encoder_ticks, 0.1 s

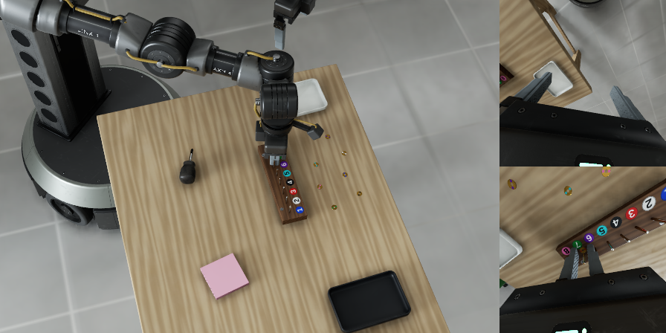R joints 75 -12 -15 18 74 -102 96, 698 -174 32, -1 1 -100, 44 -90 -1, 18. L joints 110 6 -106 71 -83 23 154, 594 93 140, 0 0 -100, 0 100 0, 110. Torso joints 645. Camera 1103 -1022 1524, -25 45 -85, 87 49 1
2900,1907,1883,2255,2884,890,3144,18,3299,2115,841,2857,1098,2312,3798,110,645

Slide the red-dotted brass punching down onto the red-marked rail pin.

2897,1908,1888,2258,2874,895,3153,18,3299,2114,840,2854,1098,2313,3796,110,645
